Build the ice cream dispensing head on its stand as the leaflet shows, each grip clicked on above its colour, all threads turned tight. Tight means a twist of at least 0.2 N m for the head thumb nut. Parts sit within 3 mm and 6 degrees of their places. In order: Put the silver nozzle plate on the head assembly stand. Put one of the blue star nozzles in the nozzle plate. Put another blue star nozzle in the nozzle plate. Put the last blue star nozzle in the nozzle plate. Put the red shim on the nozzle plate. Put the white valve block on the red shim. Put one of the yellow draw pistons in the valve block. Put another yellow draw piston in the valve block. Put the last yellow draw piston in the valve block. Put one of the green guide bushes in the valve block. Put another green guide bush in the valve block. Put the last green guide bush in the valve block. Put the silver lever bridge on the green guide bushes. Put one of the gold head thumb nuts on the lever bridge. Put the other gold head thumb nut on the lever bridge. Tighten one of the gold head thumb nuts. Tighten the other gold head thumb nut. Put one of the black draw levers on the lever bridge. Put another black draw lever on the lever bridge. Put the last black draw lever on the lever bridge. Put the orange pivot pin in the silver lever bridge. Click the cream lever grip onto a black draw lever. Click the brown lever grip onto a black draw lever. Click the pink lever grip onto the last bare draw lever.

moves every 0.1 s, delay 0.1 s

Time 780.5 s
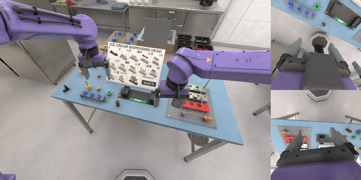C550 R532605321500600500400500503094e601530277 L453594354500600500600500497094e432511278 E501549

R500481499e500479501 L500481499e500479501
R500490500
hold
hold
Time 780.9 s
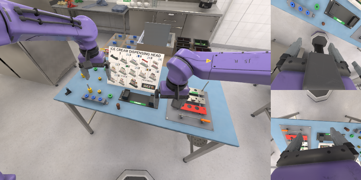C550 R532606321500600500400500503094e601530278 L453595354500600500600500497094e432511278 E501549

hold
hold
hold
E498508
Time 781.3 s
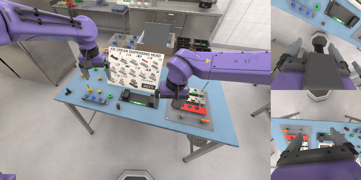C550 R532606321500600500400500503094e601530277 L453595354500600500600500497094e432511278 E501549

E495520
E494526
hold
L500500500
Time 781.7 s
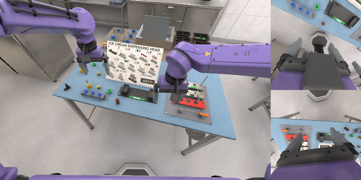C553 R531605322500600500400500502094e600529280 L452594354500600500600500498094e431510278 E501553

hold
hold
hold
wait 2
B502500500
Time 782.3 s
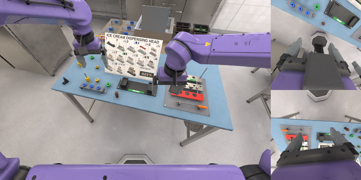C555 R530604323500600500400500501094e600529281 L451593354500600500600500499094e431510278 E500555

B512500500
B528500500
B543500500
B550500500
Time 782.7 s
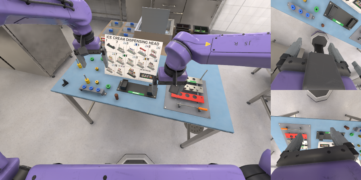C555 R530604324500600501400500501094e600529282 L451593355500600501600500499094e431510279 E500555

B548500500
B537500500
B520500500
hold
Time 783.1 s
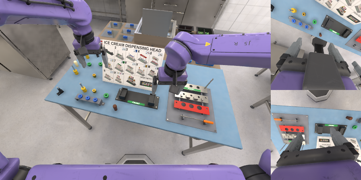C556 R530605322500600499400500501094e600529276 L451594354500600499600500499094e431510274 E500555

hold
hold
hold
hold
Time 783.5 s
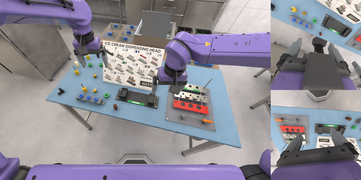C555 R530604324500600501400500501094e600529284 L451593355500600501600500499094e431510281 E500555

hold
hold
hold
hold
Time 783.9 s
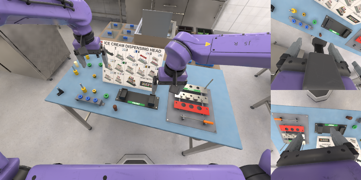C555 R530604323500600500400500501094e600529280 L451594354500600499600500499094e431510277 E500555

hold
hold
hold
B502500500
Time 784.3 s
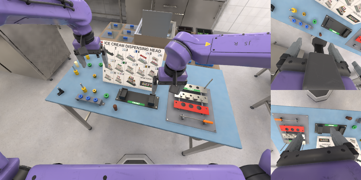C555 R530604323500600500400500501094e600529281 L451594354500600500600500499094e431510278 E500555

B511500500
B523500500
B529500500
B523500500
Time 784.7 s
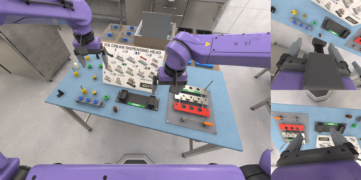C555 R530604324500600501400500501094e600529282 L451593355500600501600500499094e431510279 E500555

hold
hold
hold
hold
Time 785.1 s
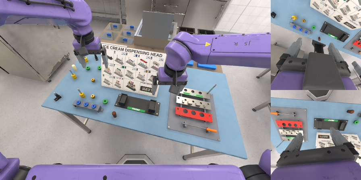C555 R530605322500600499400500501094e600529279 L451594354500600499600500499094e431510276 E500555

hold
hold
hold
hold
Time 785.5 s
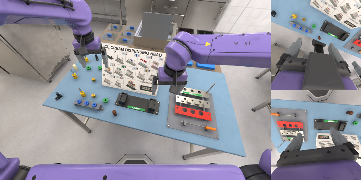C555 R530604323500600500400500501094e600529280 L451594354500600500600500499094e431510277 E500555

hold
hold
hold
hold
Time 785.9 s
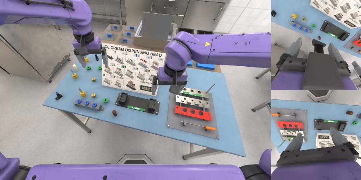C555 R530604324500600500400500501094e600529282 L451593355500600500600500499094e431510279 E500555

hold
B507500508
B516500519
B522501526
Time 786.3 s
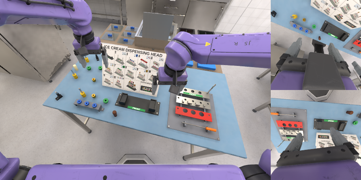C555 R530604324500600500400500501094e600529280 L451593355500600500600500499094e431510279 E500555

R498502505 L498503505 B516500520
hold
hold
hold
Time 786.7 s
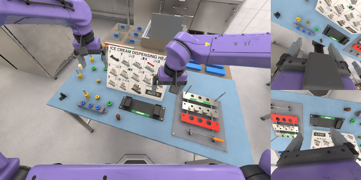C556 R530605322500600499400500501094e600529278 L451595354500600499600500499094e432510275 E500555

hold
hold
hold
hold
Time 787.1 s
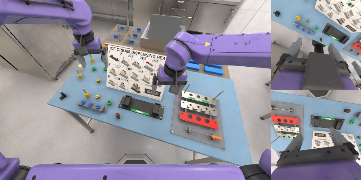C555 R530604323500600500400500501094e599529282 L451593355500600500600500499094e431510279 E500555

hold
hold
B498500500
B490500500
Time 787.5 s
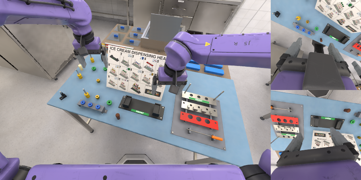C555 R530604323500600500400500501094e599529282 L451593355500600500600500499094e431510279 E500555

B478500500
B471500500
B476500499
hold
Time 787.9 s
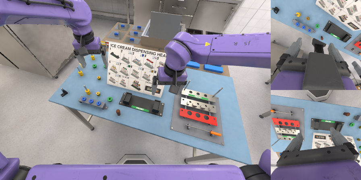C555 R530604323500600500400500501094e600529282 L451594354500600499600500499094e431510279 E500555

hold
hold
hold
hold
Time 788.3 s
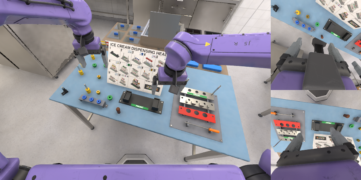C555 R530605323500600500400500501094e600529279 L451594354500600499600500499094e431510276 E500555

hold
hold
hold
hold
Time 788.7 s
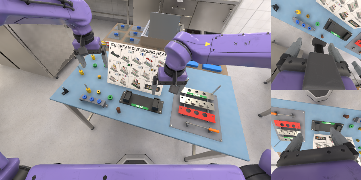C555 R530604324500600501400500501094e600529282 L451593355500600500600500499094e431510279 E500555

hold
hold
hold
hold
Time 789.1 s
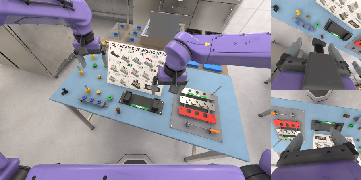C555 R530604323500600500400500501094e600529281 L451594354500600500600500499094e431510278 E500555

R500500501
R500501507502500501500
R500502514505500502500
R500502522510501503500
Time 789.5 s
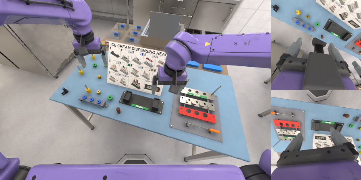C555 R530604324500600501400500501094e600529281 L451593354500600500600500499094e431510278 E500555

R499502530514501504500
R499500539517501505500
R498499548521501507500e503503500
R498496555524500508500e504503499
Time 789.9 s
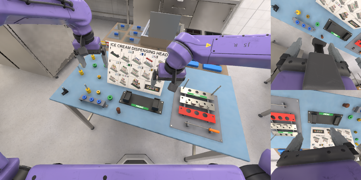C555 R530605335495598517400495501094e601530282 L451593354500600500600500499094e431510278 E500555

R497492560527499510500e505504498
R496487562529497511500e507506499
R495482562530495513500e508507499
R493478559531492514500e508508499
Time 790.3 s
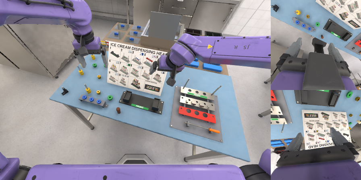C555 R529602355484588545401484497094e602532281 L451593354500600500600500499094e431510278 E500555

R490475554531489515500e509509498
R488472546531486515500e509510498
R485472535529481515500e510510498
R483474523527477514500e511511498
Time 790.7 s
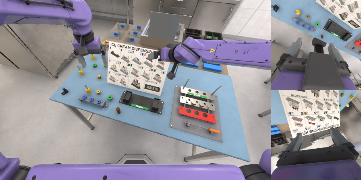C555 R526594372465564569407473477094e605534281 L451593354500600500600500499094e431510278 E500555

R482476509524473512500e511512497
R482476496521469511500e513513495
R484474484519466509500e515515493
R489473473517463506500e517516491
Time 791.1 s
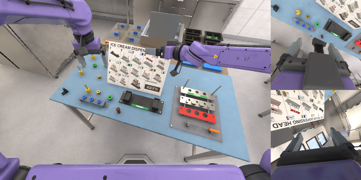C555 R520586376436538567423472442094e608537280 L451593354500600500600500499094e431510278 E500555

R496476464515462501500e518517489
R506485457512462495500e519517487
R519499455509464488500e518517486
R533514457505468481500e517517486
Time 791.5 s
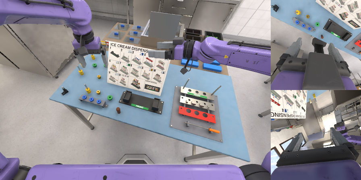C555 R519579364412528539455484412094e613542277 L451593354500600500600500499094e431510278 E500555

R546528462502472475500e516517486
R559538468499478469500e515517486
R571544475497483465500e513515486
R581545481496489462500e512514486
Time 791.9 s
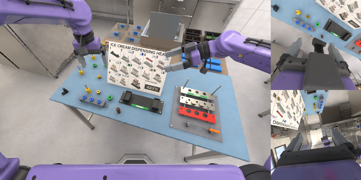C555 R534588351416553513482495402094e619548272 L451593354500600500600500499094e431510278 E500555

R589543486495494461500e510513487
R592538490494499461500e509512488
R594533493494503462500e508512489
R591525494495505464500e507509489
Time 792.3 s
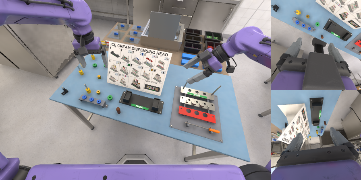C555 R563602346445584504486495401094e623553267 L451593354500600500600500499094e431510278 E500555

R586518495496507467500e506508490
R578512494496508470500e505507491
R568507494497508474500e504506493
R556503495497507478500e503505494
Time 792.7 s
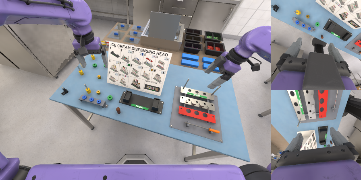C555 R591608344479598502477497403094e625557263 L451593354500600500600500499094e431510278 E500555

R544501496498505483500
R531500497499504488500
R518499498
hold
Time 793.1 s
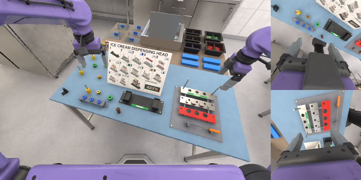C555 R606609343498600500471500404094e626558261 L451593354500600500600500499094e431510278 E500555

hold
R500500500500500499500
hold
hold
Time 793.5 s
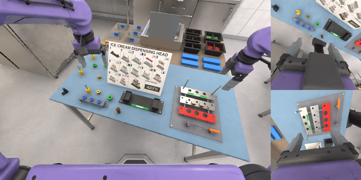C555 R607609343500600500470500405094e626558261 L451593354500600500600500499094e431510278 E500555

R500511505500500500478 L495506500500503500460
R500523510 L490513499500507500460
R499540517 L483524499501513500460
R498551523 L477531500501517500482
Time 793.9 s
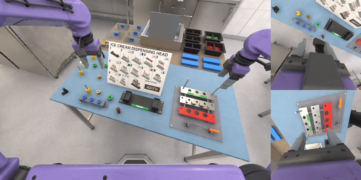C555 R607613345500600500470500405072e626558262 L449596354500600500600500495054e430510279 E500555

R499559526e489507530 L472538500501521500500
R499561527500500500500e487510532 L470541499501522500500
R500562527e485514534 L469542499501523500500
R500562528 L469542498501523500500
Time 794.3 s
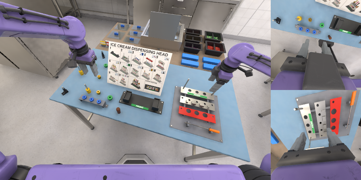C555 R607632353500600499470499405072e623560271 L440608354500600501596500472046e423513281 E500555

R500562527 L469542498502524499500
R499559524 L469542498502524499500
R499550517 L469542498501523499500
R499538510 L469542498501523500500
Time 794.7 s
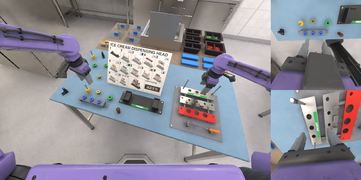C555 R607652361500600499470499405072e616565283 L430622354502600502584500446046e413519285 E500555

R500523504 L469542498501523500500
L470541498502524500500
R501503500 L469541498501523499500
L470542498501523499500
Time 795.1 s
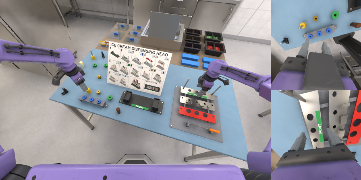C555 R607660363500600499470499405072e613569288 L419636353503600503567500426046e404527289 E500555

L473545499501520499500e474534507
L478546499501516499500
L486542499501510500500
R500500500 L493534499
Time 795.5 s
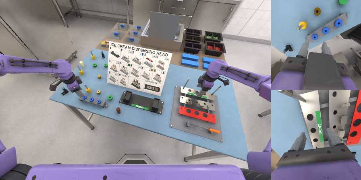C555 R607660363500600500470500405072e613569288 L411651353505600502549499413046e395538291 E500555

L498521499501502500500
hold
hold
L500500500500500500500
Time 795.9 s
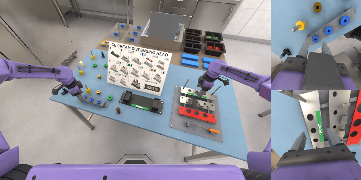C555 R607660363500600500470500405072e613569287 L410659353505600503546500411046e394544294 E500555

hold
hold
R500507501500501500500
R501514502
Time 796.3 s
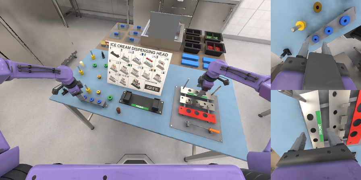C555 R607660363500600500470500405072e613569288 L410659353505600503546500411046e394544294 E500555

R501520502
R500521501e496513505 Le500500500
R500517500
R500513500
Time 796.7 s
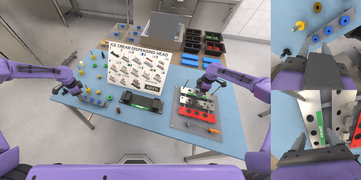C555 R607666364500600500469499405072e611572289 L410659353505600503546500411046e394544294 E500555

R500507500
hold
hold
hold
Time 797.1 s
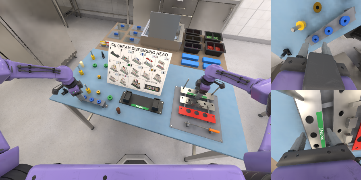C555 R607669364500600500469500405072e611574290 L410659353505600503546500411046e394544294 E500555

R500500500500500500460
R500499500500500500460
R500499500500500500460
R500499500500500500490
R500499500500500500490
R500499500500500500490
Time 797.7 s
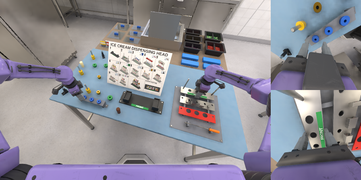C555 R607669364500600500469500405056e611574290 L410659353505600503546500411046e394544294 E500555

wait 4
R500487500
R499474499
R492456496
R483444490
R466451481e515476480
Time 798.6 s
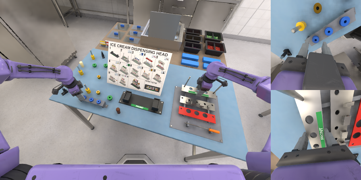C555 R605661362500600499469499405056e612571288 L409659353505600503546500411046e394544293 E500555

R453466473
R443483468
R439491469
R436495470
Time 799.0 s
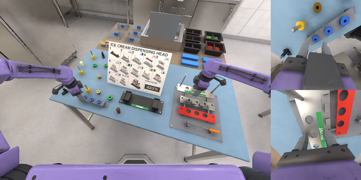C555 R591651355500600500469500405056e616564282 L410659353505600503546500411046e394544294 E500555

R434496473e493491507
R433495476e487492514
R432495480e482491519
R431495485e475491525
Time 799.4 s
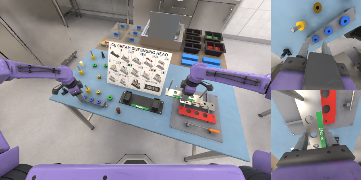C555 R570651346500600500469500405056e614560284 L410658353505600503546500411046e394544294 E500555

R430496490e469491529
R430496495e463494532
R430496499
R431496504
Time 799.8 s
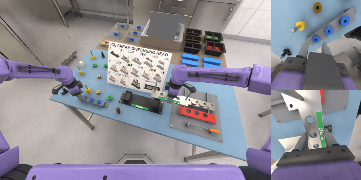C555 R547650343500600499469500405056e605557293 L410658353505600503546500411046e394544294 E500555

R431496508501499500500
R431496511e446502528
R432497511
R440505510
